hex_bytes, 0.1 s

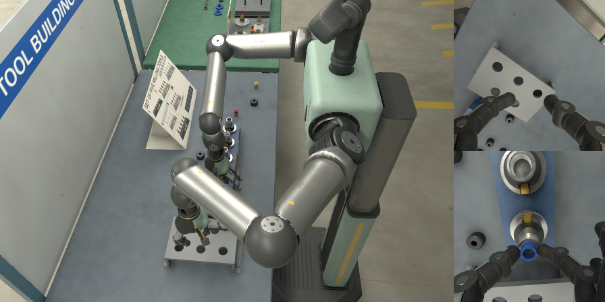R -86 1196 884, 1 100 -2, 99 -1 -11, 18, tips 0 -19 145, 23 79 145, 0 16 147, -23 79 145. L -144 1031 556, -1 100 0, -90 -1 -44, 32, tips 0 26 145, 23 -103 129, 0 -24 146, -23 -102 129. Base. Camera 1346, -4 75 66, 100 5 0

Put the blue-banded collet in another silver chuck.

800800800800800800D248007D780080080080080081B800800800800800800800800800800BE5800800800800800800800800800800800800800800800
